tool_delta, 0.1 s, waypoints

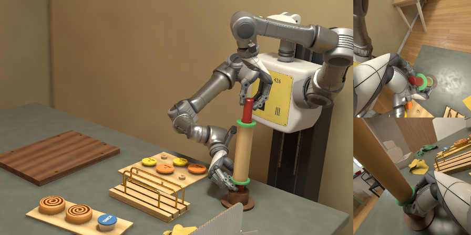R 237 759 1494, 64 47 -61, -70 3 -71, 14, tips 15 28 134, 17 66 136, 7 49 68, -11 47 60. L 245 475 1494, -32 94 -10, -90 -34 -29, 24, tips 15 -31 134, 25 -71 135, 6 -71 136, -11 -67 131. Base. Camera 822, 2 34 94, 100 -5 0

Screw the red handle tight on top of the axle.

R500499500501500500486t500516496i502485496m500500500r500500500 L500500500500500500485t499498500i499501499m500501499r500501500 B500500500
